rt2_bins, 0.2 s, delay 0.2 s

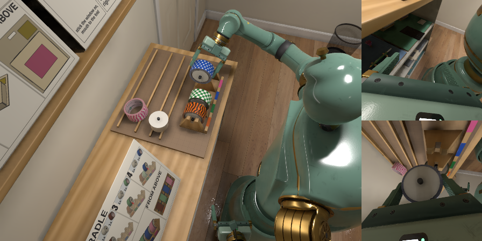R 484 -287 1022, 29 64 -72, -91 -6 -42, 93. L 217 160 796, 34 -81 -47, -93 -37 -4, 110. Camera 306 414 1823, 19 -47 -86, -94 -35 -1

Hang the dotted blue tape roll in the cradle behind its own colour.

0 127 127 128 128 128 128 62 128 128 128 128 128 128 0
